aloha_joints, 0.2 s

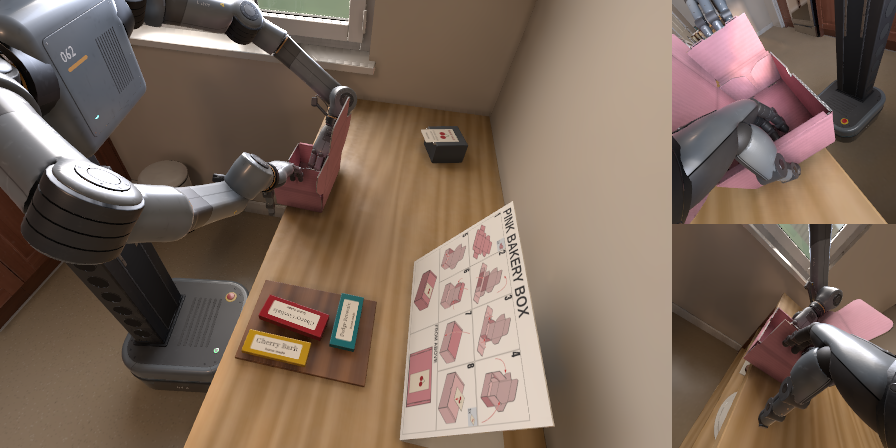R joints 72 55 -110 116 8 -10 60, 433 24 971, 9 16 -98, 24 95 18, 96, tips 17 -13 122, 29 106 123, 6 107 125, -18 107 121. L joints 58 51 -100 47 -39 69 65, 512 281 873, -15 13 -98, 27 96 9, 48, tips 17 -15 124, 27 -84 125, 6 -76 124, -15 -79 120. Torso joints 798. Base. Camera 587 -649 1605, 0 67 -74, 100 4 3
[1.019, 0.886, -1.743, 0.824, -0.679, 1.212, 1.127, 0.50, 0.017, -0.015, 0.124, 0.027, -0.084, 0.125, 0.006, -0.076, 0.124, -0.015, -0.079, 0.120, 1.264, 0.967, -1.923, 2.019, 0.140, -0.178, 1.048, 1.00, 0.017, -0.013, 0.122, 0.029, 0.106, 0.123, 0.006, 0.107, 0.125, -0.018, 0.107, 0.121, 0.798, 0.000, 0.000, 0.000]

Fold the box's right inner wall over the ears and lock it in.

[1.014, 0.837, -1.769, 0.747, -0.688, 1.225, 1.140, 0.49, 0.016, -0.016, 0.124, 0.027, -0.085, 0.125, 0.006, -0.075, 0.124, -0.015, -0.075, 0.121, 1.427, 0.795, -2.007, 1.916, 0.320, -0.172, 1.098, 1.00, 0.017, -0.013, 0.122, 0.029, 0.106, 0.123, 0.006, 0.107, 0.124, -0.018, 0.107, 0.121, 0.797, 0.000, 0.000, 0.000]
